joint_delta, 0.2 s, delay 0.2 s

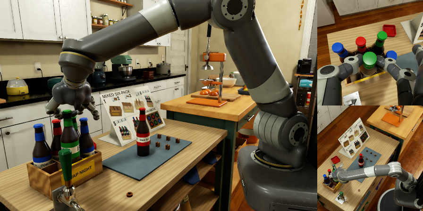R joints -33 26 -21 88 -54 55 155, 757 40 272, 52 -47 -71, -67 -74 0, 20, tips 0 -24 175, 30 96 176, 0 19 178, -30 95 177. Torso joints 670. Base. Camera 279 697 475, 22 -95 -23, -98 -22 -1

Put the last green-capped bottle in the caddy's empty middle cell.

R495519494527495458551486t500520492i500500500m500469484r500500500 B500500500
